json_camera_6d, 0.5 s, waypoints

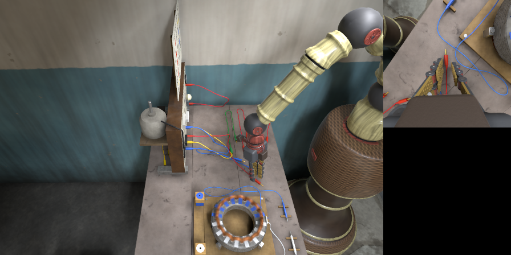R 271 203 1092, 15 78 61, -75 50 -44, 23. Base. Camera 984, -3 -68 -73
{"arm": {"position": [0.271, 0.203, 1.092], "rotation": [0.648, 0.390, -0.654, -0.746, 0.497, -0.443], "gripper": 0.023}, "base": [0.000, 0.000, 0.000]}

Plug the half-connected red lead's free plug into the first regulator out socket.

{"arm": {"position": [0.276, 0.218, 1.105], "rotation": [0.659, 0.390, -0.643, -0.738, 0.503, -0.451], "gripper": 0.023}, "base": [0.000, 0.000, 0.000]}
